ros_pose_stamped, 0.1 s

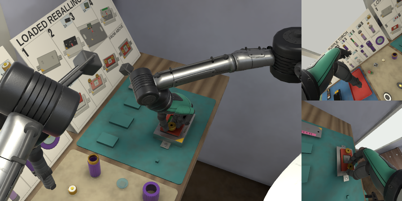R 439 -366 872, 0 0 -100, -43 -90 0, 18, tips 15 30 125, 24 62 126, 6 63 125, -10 43 56, -22 41 51. L 521 26 1103, 0 0 -100, -100 0 0, 96, tips 15 12 123, 21 -106 124, 4 -106 125, -13 -107 122, -28 -104 102. Base. Camera 219 187 1508, 34 -65 -68, -87 -48 3
right_pose: {position: {x: 0.4392, y: -0.3661, z: 0.8725}, orientation: {x: 0.976, y: -0.218, z: 0.000, w: 0.000}}
right_gripper: {position: 0.0180}
right_thumb: {thumb_x: 0.0151, thumb_y: 0.0298, thumb_z: 0.1246}
right_index: {index_x: 0.0240, index_y: 0.0625, index_z: 0.1264}
right_middle: {middle_x: 0.0059, middle_y: 0.0631, middle_z: 0.1254}
right_ring: {ring_x: -0.0101, ring_y: 0.0426, ring_z: 0.0558}
right_little: {little_x: -0.0217, little_y: 0.0415, little_z: 0.0506}
left_pose: {position: {x: 0.5212, y: 0.0257, z: 1.1025}, orientation: {x: 0.707, y: -0.707, z: 0.000, w: 0.000}}
left_gripper: {position: 0.0960}
left_thumb: {thumb_x: 0.0151, thumb_y: 0.0120, thumb_z: 0.1231}
left_index: {index_x: 0.0211, index_y: -0.1057, index_z: 0.1242}
left_middle: {middle_x: 0.0040, middle_y: -0.1062, middle_z: 0.1253}
left_ring: {ring_x: -0.0125, ring_y: -0.1069, ring_z: 0.1216}
left_little: {little_x: -0.0281, little_y: -0.1044, little_z: 0.1022}
base: {forward: 0.0000, left: 0.0000, turn_left: 0.000}

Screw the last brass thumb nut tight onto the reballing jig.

right_pose: {position: {x: 0.4395, y: -0.3663, z: 0.8726}, orientation: {x: 0.984, y: -0.179, z: 0.000, w: 0.000}}
right_gripper: {position: 0.0196}
right_thumb: {thumb_x: 0.0140, thumb_y: 0.0283, thumb_z: 0.1246}
right_index: {index_x: 0.0241, index_y: 0.0634, index_z: 0.1264}
right_middle: {middle_x: 0.0059, middle_y: 0.0647, middle_z: 0.1254}
right_ring: {ring_x: -0.0104, ring_y: 0.0425, ring_z: 0.0559}
right_little: {little_x: -0.0211, little_y: 0.0410, little_z: 0.0510}
left_pose: {position: {x: 0.5210, y: 0.0259, z: 1.1025}, orientation: {x: 0.707, y: -0.707, z: 0.000, w: 0.000}}
base: {forward: -0.0001, left: 0.0000, turn_left: 0.000}
